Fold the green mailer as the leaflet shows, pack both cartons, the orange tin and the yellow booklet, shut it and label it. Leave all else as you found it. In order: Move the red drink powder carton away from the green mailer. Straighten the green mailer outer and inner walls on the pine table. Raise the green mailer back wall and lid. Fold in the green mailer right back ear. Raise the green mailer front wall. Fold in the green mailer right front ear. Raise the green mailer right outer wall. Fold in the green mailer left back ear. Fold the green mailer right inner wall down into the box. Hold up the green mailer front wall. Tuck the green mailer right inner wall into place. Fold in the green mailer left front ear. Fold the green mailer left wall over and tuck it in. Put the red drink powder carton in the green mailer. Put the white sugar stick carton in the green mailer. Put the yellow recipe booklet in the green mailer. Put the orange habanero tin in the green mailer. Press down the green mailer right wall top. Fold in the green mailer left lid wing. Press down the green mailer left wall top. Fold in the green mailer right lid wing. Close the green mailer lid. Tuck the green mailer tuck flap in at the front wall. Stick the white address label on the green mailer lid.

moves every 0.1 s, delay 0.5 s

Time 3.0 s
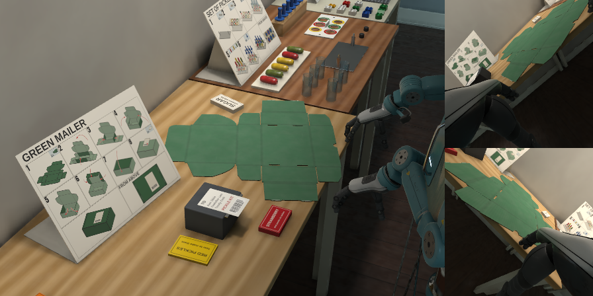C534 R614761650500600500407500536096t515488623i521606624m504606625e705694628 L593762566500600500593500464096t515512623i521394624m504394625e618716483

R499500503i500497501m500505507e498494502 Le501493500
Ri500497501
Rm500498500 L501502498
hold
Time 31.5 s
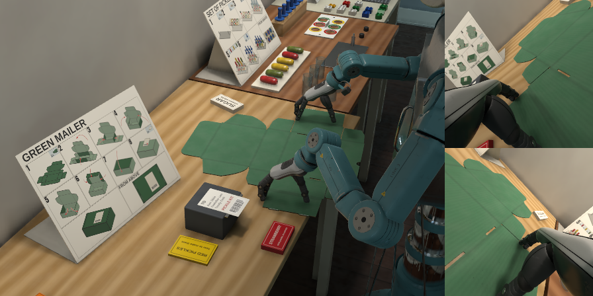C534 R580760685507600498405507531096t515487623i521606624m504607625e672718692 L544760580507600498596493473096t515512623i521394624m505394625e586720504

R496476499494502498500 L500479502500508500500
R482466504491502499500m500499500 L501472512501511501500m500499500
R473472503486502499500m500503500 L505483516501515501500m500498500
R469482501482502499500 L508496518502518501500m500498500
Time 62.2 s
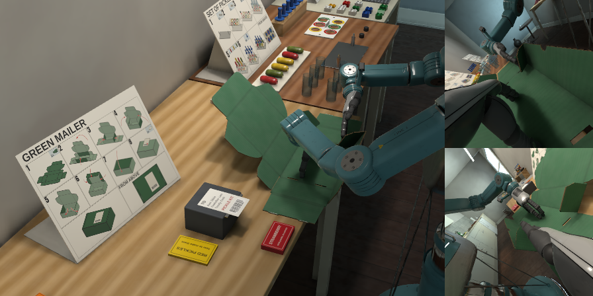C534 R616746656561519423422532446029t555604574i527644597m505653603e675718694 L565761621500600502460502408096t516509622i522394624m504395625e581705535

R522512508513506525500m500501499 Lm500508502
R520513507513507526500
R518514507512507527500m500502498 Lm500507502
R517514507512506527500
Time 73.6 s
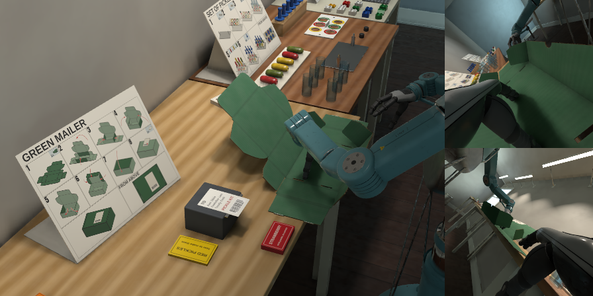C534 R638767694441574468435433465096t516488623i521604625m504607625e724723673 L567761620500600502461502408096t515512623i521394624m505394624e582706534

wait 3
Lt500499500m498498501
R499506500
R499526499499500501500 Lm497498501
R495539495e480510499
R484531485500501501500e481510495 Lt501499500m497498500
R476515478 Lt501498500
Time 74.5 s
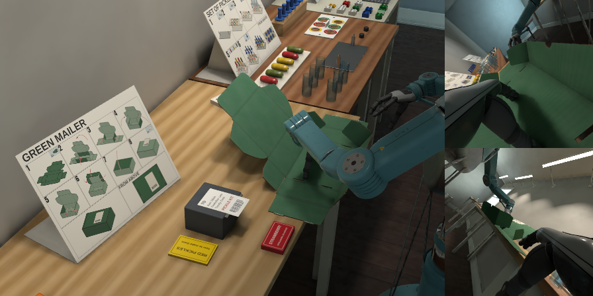C534 R638767694441574468435433465096t516488623i521604625m504607625e724723673 L567761621500600503460503408096t515513623i521394624m505394626e582706533

R475498475 Lt501497500
R479485476500500499500 Lt501496500
R484477478 Lt501496501
R487472480500500499500
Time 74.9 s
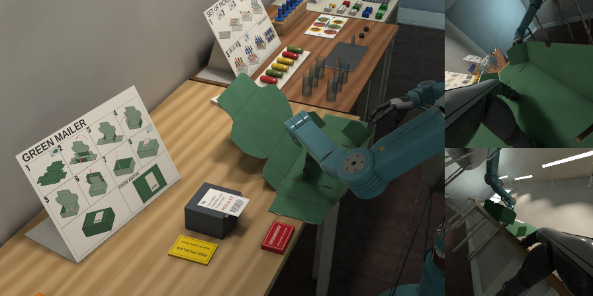C534 R637776693440573467435432466096t516488623i521604625m504607625e719726673 L567761620500600503460503408096t515512623i521394624m505394626e582706533

R487471480501500497500
R486471480502500496500
R486470483504500494500
R484469485505501492500m500500499
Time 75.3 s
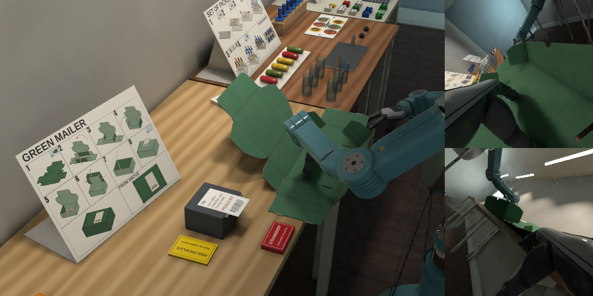C534 R627777683440574468435432466096t516488623i521604625m504606626e717728667 L567761620500600503460503408096t516511622i521394624m504393625e582706533

R479470486505502491500
R476473485504503491500m500501499 Lm497498501
R475474484503505491500m500501500
R475478483503505493500i501504499
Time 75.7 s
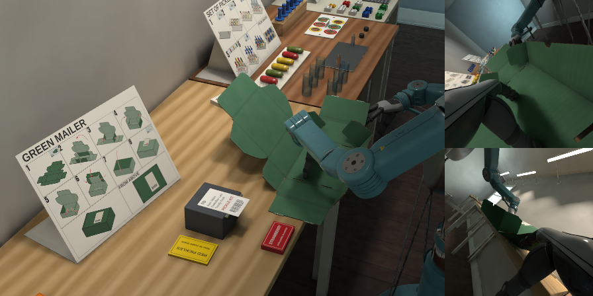C534 R622765674443576470432436465096t516488623i521604625m504606626e722727665 L567761620500600503460502408096t516510623i521394624m504394625e582706533

R476488482501503497500i501505498
R478500480499501502500i501505498
R481512478496498507500i501505498 Lt500498500
R486517480495496509500
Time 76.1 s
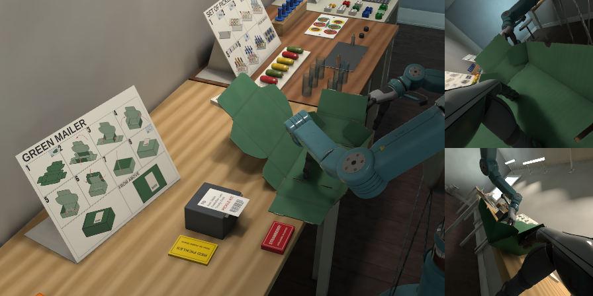C534 R614752668453585477424448462096t516488623i521602625m504606625e722725672 L567761620500600503460502408096t516510623i521394624m504394625e582706533

R492513489497497506500
R499504500500498501500
R508493516502498496500 Lm498498500
R514485530503497494500i502500500e506490524
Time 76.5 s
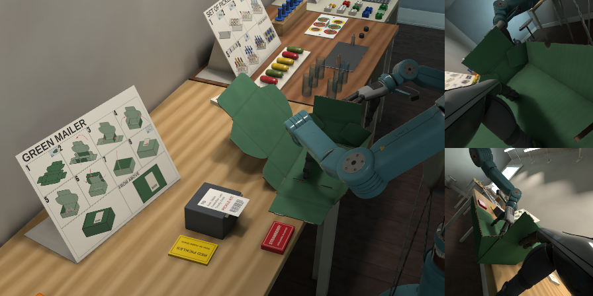C534 R604747660456588481419452465096t516488623i521605624m504607625e713729671 L567761620500600503460503408096t516510623i521394624m504394625e582706533

R517482537504497493500e507487529
R517484537504497494500i501499500
R517493538503495495500
R517502541502494496500i499499501
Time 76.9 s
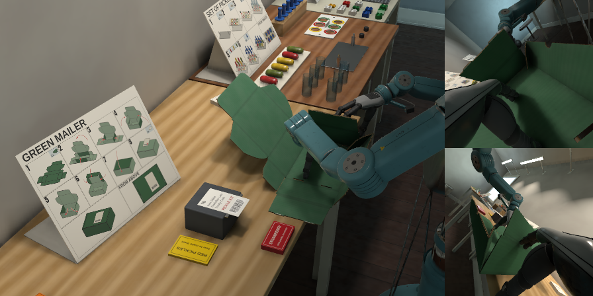C534 R601751655449583475425444464096t516488623i520608623m504607625e712729669 L568761620500600503460503408096t516509622i521394624m504394626e582706533

R517506542501493497500
R515505536501494497500
R508502521
R502501507501499499500
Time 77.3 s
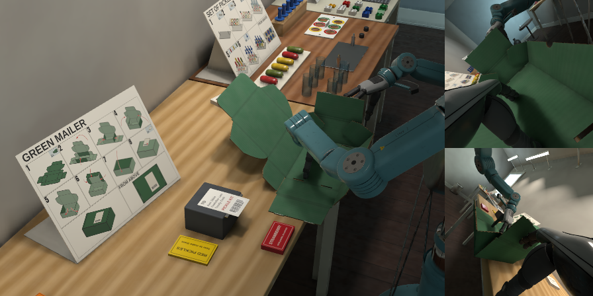C534 R608744669458588478422452458096t516488623i522607623m504607625e715724681 L568761620500600502460502408096t516509622i521394624m504393625e582706533

R499501501
Lm499498501
hold
hold
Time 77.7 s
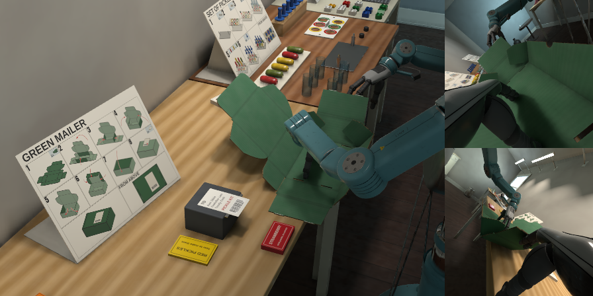C534 R616745685464590476425457450096t516488623i521606624m504607625e717717691 L568761620500600502460502408096t516509622i521394624m504394625e582706533

R499501501
R499502501
hold
hold
hold
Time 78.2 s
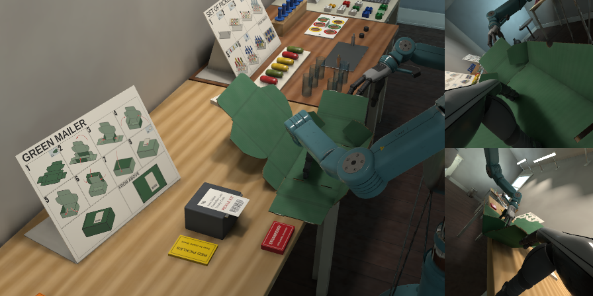C534 R616745687465591477425458449096t516488623i521606624m504607625e717717692 L567761620500600503460502408096t516509622i521394624m504394625e582706533

hold
hold
hold
hold
Lt499498500m498498500
hold
hold
hold
Lt499499501
Lm498499501
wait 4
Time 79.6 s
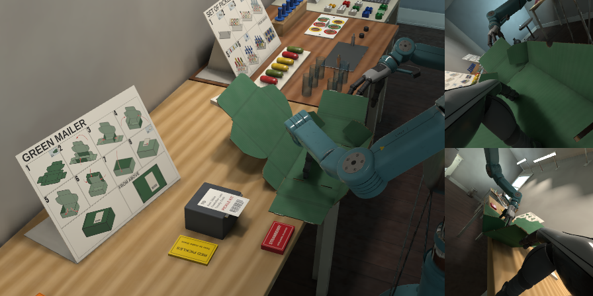C534 R616746687465591477425458449096t516488623i521606624m504607625e717717691 L567761620500600502460502408096t516509622i521394624m504393625e582706533

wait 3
R493478501504496495500t499503501i500496501m500495500e487492517 L498498488503498498500t499489503i500504501m500503500
R487456501508492490500t499509501i500491501m500490500 L496488475508497496500t499484502i500509501m500509500
R485446500510490488500t500511501i500488501m500487500 L494482468510494494500t501486501i500512501m501512500
R485449498510490488500t500512500i500488500m500487500 L493481467508491493500i500512500m500512500
R481459489509490489500t500511500i500489500m500487500 L491488465504488492500t500493499i500512500m500512500
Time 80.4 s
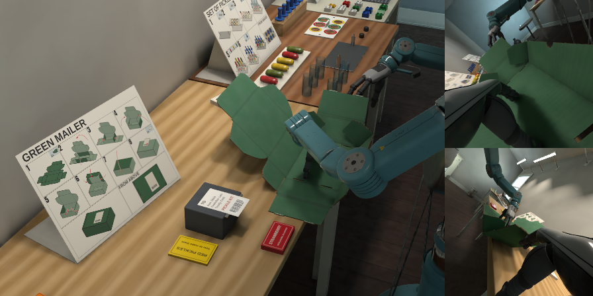C534 R616746687465591477425458449096t516488623i521606624m504607625e717717691 L568761620500600502460502408096t516509623i521394624m504394625e582706533

R474471476508489491500t500511500i500489500m500488500 L489494464500485492500t500491499i500511500m500512500
R470485464507488494500t500513500i500488500m500488500 L488497464499483491500t500490500i500512500m500512500
R469495458505488496500t500512500i500488500m500488500 L487497464498482491500t500497500i500511500m500512500e508486470
R469500456504488497500t500510500i500488500m500488500 L486497465498482491500t500498500i500505500m500505500
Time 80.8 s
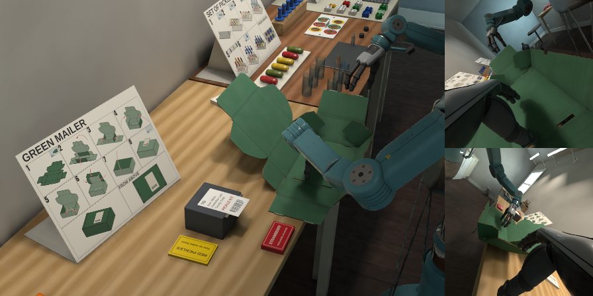C534 R612728687480597484427475437081t515498625i521594626m504595625e707710703 L566755611506599514467515407074t515493625i521406626m504404625e584705522

R469502455504488498500t500509500i500495500m500495500 L486497466498483491500t500498500i500504500m500505500
R470504455504489499500t500502500i500495500m500496500 L484498471499483490500t500497500i500502500
R472507455503491501500t500503500 L481498477499483490500t500495499i500505499m500503499
R475513456502494505500t500502499m500499500 L479499485499483489500t501484497i500511498m500506498
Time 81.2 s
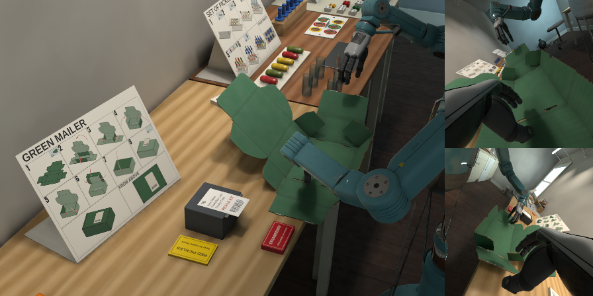C534 R602718677494600494436492424051t515513625i521579626m504579625e683704710 L561752596514598517491518402049t515484624i521421626m504419626e588702507

R478520457500496508500t501512498i500493498m500497499 L478501491500483488500t500499500i500499500m501500500
R481527461499497509500t500501500i500499500m500499500 L476501497500483488500t500504501m500498501
R484535467500498508500t500507499i500496499m500497500 L474502501500483488500m500497501
R490544479500499506500t499497501i500503501m500501501 L474503503500484488500
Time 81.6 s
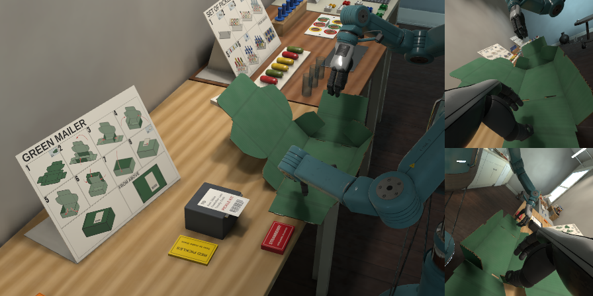C534 R589720658498600499450499414034t515521625i521570626m504570625e661704702 L555751582523595519519515403041t515481624i521426625m504425625e591696497

R496550490 L475504504500484489500
R499553498 L477507507501485489500
R500552500t500498500 L480510509501486490500
R500544500 L484514512501487491500
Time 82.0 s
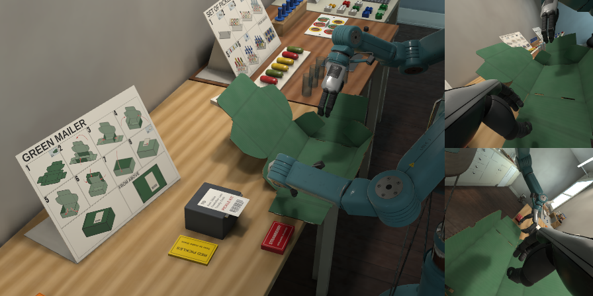C534 R579729640489599500456495411025t516527624i521566625m504568625e652708691 L545751579534590526545509411037t515478624i521427625m504426625e590696498

R500531500 L489516515502488493500
R501516501500500501500 L500511522501493496500
R501506501 L512503526e499502505
L519495519500506503500e500497496
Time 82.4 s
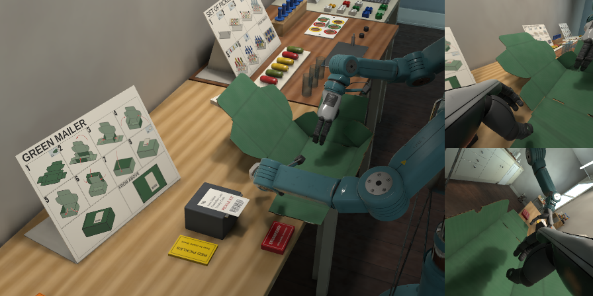C534 R577750636485599500456494410028t515525624i521568626m504569625e656715685 L535753582543583536565500424039t515480624i521426625m504426625e587698505

L522489507501513506500
Rt501499501 L523485499501518507500
L523485497501520508500
L518487500501520510500
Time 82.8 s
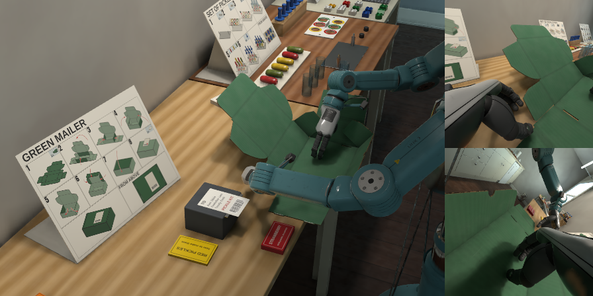C534 R577760636484599500456493410028t514525624i521568626m504569626e658718683 L533758590545578543574494433039t515480624i521426625m504426625e585702512

L514490505502520510500
Rt501499501 L511494508502520510500
L509496511502520511500i501501500
L507498513502520512500
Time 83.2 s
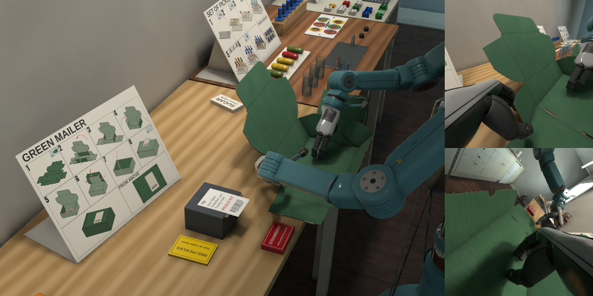C534 R577760636484599500456493410028t515525624i521568626m504569626e658718683 L543753592545582535560501420040t515480624i521426625m504426625e586700509

L506499514503519512500
Rt501498500 L506500516503518512500
L505501517504518512500
L504503519505517514500
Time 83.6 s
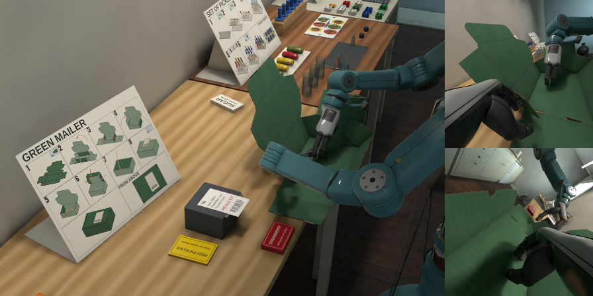C534 R577760636484599500456493410028t515525624i521568626m504569626e658718683 L548750594540588524533510406040t515480624i521426625m504426625e585700510

L503504522507515515500
L502506523508514515500
L501507522506514514500
Rt502498501 L497508521499511511500
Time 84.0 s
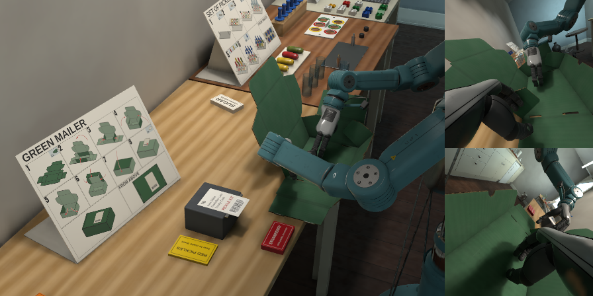C534 R577760636484599501456494410028t515525624i521568626m504569626e658718683 L551749600529594518503518402039t515480624i522427625m504427625e583701516

L494508519493508507500m500498500
L495506512494504504500
L498501504497501501500
L504494501498502498500m500499501
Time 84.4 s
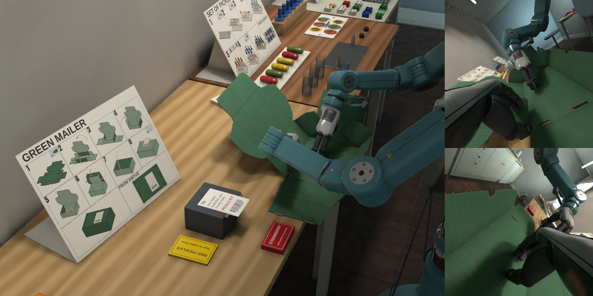C534 R577760636484599500456493410029t515525624i521568626m504569626e658718683 L552751609513596523477526406039t515480624i522426625m504427625e583704522

L509488502498504496500e495493501
L512486503498504495500e494492501
L511487502498504495500
L507491501499503496500
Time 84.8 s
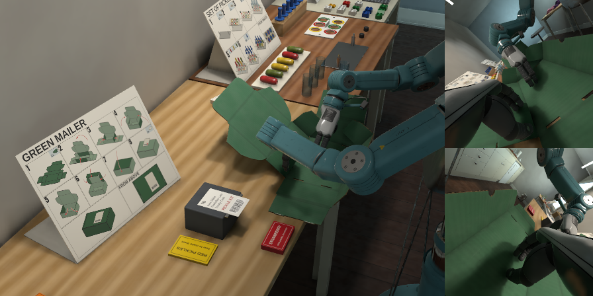C534 R576760636484599500456493410028t515525624i521568626m504569626e658718683 L550754615506598517465518408039t515480624i522426625m504426625e580703532

L503497501
Lm500501500
hold
hold
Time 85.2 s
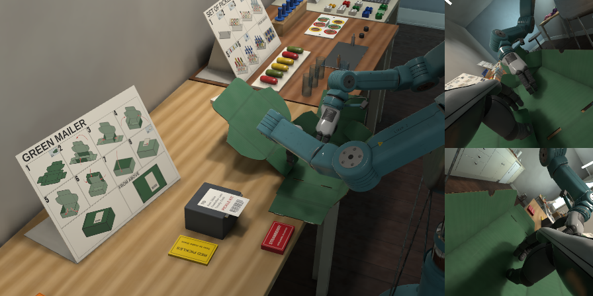C534 R576760636484599500456493410028t515525625i521568626m504569626e658718683 L554749616512598513461517409040t515480624i522426625m504425626e578701533

Rt501497500
hold
L498501501
hold
Lt499500500
hold
Rt501497501
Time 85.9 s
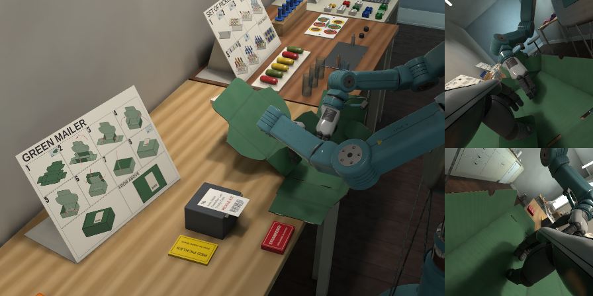C534 R576760636484599500456493410029t515525624i521568626m504569626e658718683 L556747616515598512460518410040t515481625i522426625m504426626e578700533

L496501497496499498500t500494500i499505500m500506500
L488504491490499495500
L483505486486499493500t500495500i500505500m500506500
L482505485484499493500t500495500i500505500m500506500
L486504488487499495500t500495500i500505500m500506500
Lt500495500i500505500m500506499
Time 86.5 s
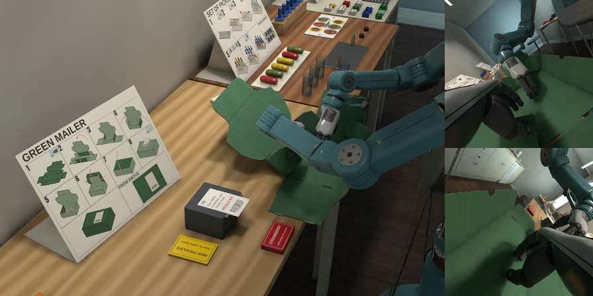C534 R576760636484599500456493410029t515525624i521568626m504569626e658718683 L555748616515598512460518410040t515481625i522426625m504426626e578700534

L498501499498500499500t500495500i500505500m500506499
Rt502497502 Lt500495500i500505500m500506500
Lt500495500i500505500m500505500
Lt500495500i500505500m500505500
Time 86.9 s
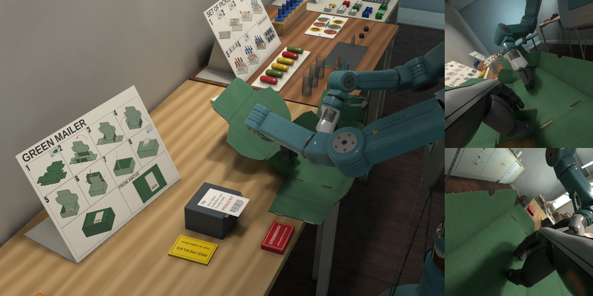C534 R576760636484599500456493410029t515525624i521568626m504569626e658718683 L550749610524597495463504407026t515474625i521433625m504433626e575695542

Lt500495500i500505500m500505500
Rt502497500 Lt499494500i500506500m500505500
Lt499494500i500506500
Lt500496498i500502499m500502499
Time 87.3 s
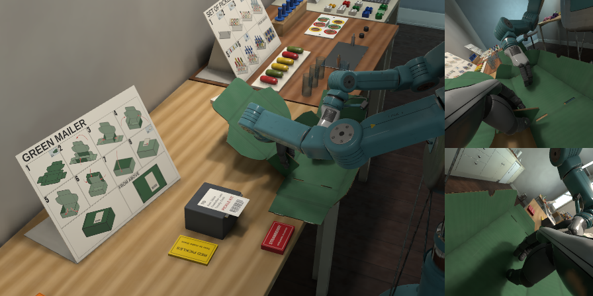C534 R576760636484599500456493410029t515525624i521568626m504569626e658718683 L548750609526596490463500407013t515468625i521439625m504441625e574693545

Rt501497500 Lt501489495i499505496m500504497
Lt502483493i499509495m500506496
L502502499501498504500t502482493m500507496
L509503498503494510500
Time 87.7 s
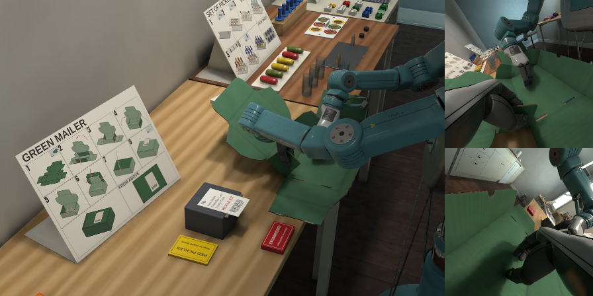C534 R576760636484599500456493410029t515525625i521568626m504569626e658718683 L548750609526596490463500407002t515463625i521445626m504447626e574693545

L515505496504491514500t502484494i499509496
L518508495505490515500
L517510496504490514500
L515513497503491514500
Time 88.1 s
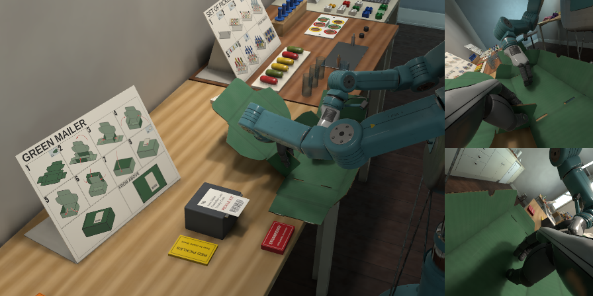C534 R576760636484599500456493410029t515525624i521568626m504569626e658718683 L548750609526596489463500407000t515461624i521447624m504447625e574693545

L514515498503491514500
L513517498503491515500
Rt502497501 L510514499502493511500
L505508499501496505500
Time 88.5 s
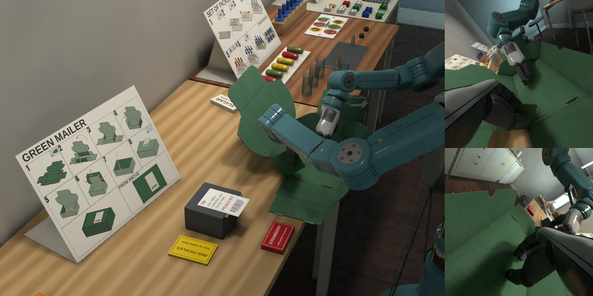C534 R576760636484599500456493410029t515525624i521568626m504569626e658718683 L553751608508600497473499404000t515460624i520448624m503447625e577698528

hold
hold
R503483500500501498500t502494501i500503500m500503500e499499501 L500506500t503481492i500511495m501508497
R505460498501502497500t502487501i500509500m500508500 L500508500t504474488i500515493m502510495
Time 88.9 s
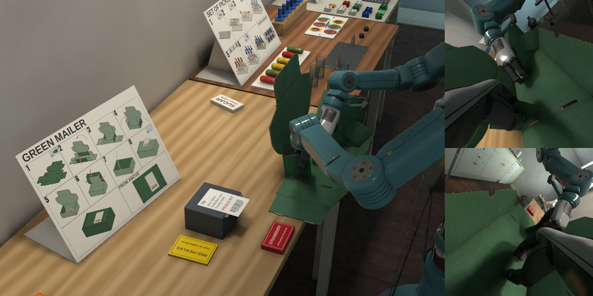C534 R577760636484599500456493410029t515525624i521568626m504569626e658718683 L558755608486599502487500401000t515460624i520447624m503447625e583701517

R504446497501502497500t500486500i500514500m500513500 L500509499t504473487i500516492
R505446498501502496500t499486499i500516500m500516500 L500511498e499500501
R506446501501503496500t498486499i500517500m500517500
R509448507500504496500t499484500i500517500m500517500 L499510497
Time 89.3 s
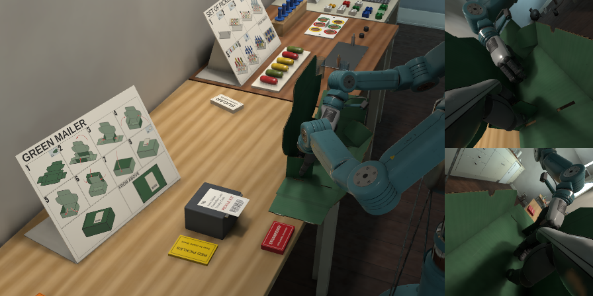C534 R576760636484599500456493410029t515525624i521568626m504569626e658718683 L559757608481598503490501401000t515460624i520447624m503448624e584702515

R516459522497506496500t500484499i500516499m500517500
R523471536495508497500t500488498i500511498m500513499
R527480545493509498500i500506498
R529485548492510500500
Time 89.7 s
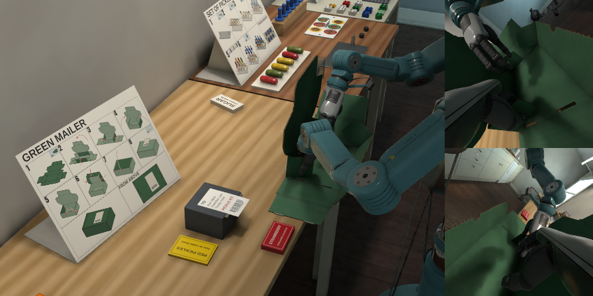C534 R579740635489599502454497411058t516510625i521582626m504582626e654714685 L559757608481598503490501401000t514459623i517448624m505448624e584702515

R530493549492510502500m500501500
R532500550492510504500i500504499e562502520
R532506550492509506500e568502514
R532509549492509507500e570499508
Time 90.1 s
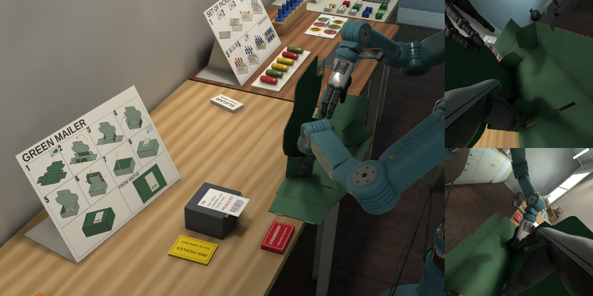C534 R586722643493600500446496416096t515491624i521604625m504604626e655709693 L559757608481598503490501401000t514459623i517448624m505448624e584702515

R532510548493509508500e568497501
R532511548493509508500e562498492
R532514546492510508500e553502483
R531518542491510509500e544509475
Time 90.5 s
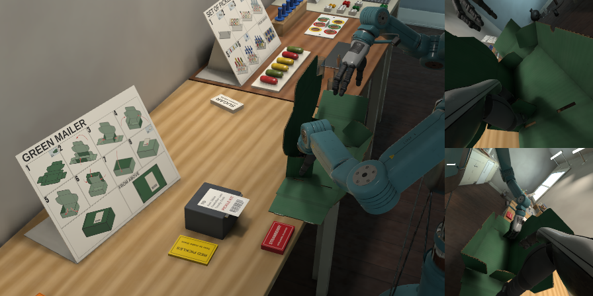C534 R600718663489599489434485426096t515488623i521603625m504607625e678710704 L559757608481598503490501401000t514459623i517448624m505448624e584702515

R526531529491509510500e533519463
R520544514492509511500
R513553499492509512500
R507555488492508512500
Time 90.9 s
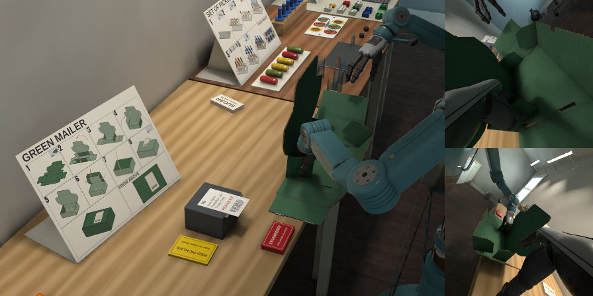C534 R614721684475595480428468438096t515488623i521606624m504607625e707709704 L559757608481598503490501401000t514459623i517448624m505448624e584702515

R499543478495505509500
R491529471497502505500
R487520467498500503500
R486514467499500502500
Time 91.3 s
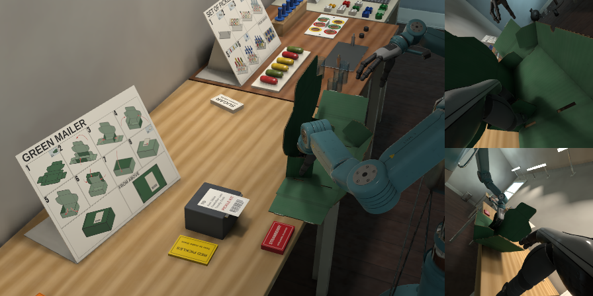C534 R625733696457586473427449453096t515488623i521606624m504607625e722716689 L559757608481598503490501401000t514459623i517448624m505448624e584702515

R483502468500502499500
R480490471502504496500
R477481477503504494500
R474477481503504493500
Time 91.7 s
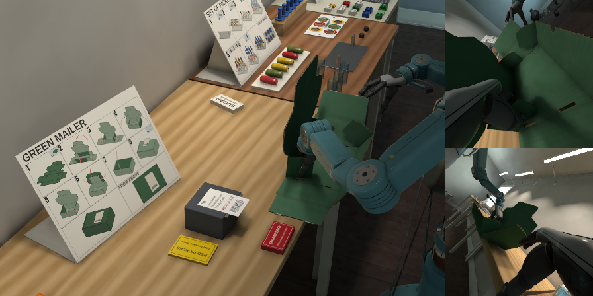C534 R625751688443577470432436464096t515488623i521606624m504607625e722725671 L559757608481598503490501401000t514459623i517448624m505448624e584702515

R473478479503504493500
R476480474502504494500
R481483468499505495500i501503499e482510482
R485485463496507495500i502505498e484511471
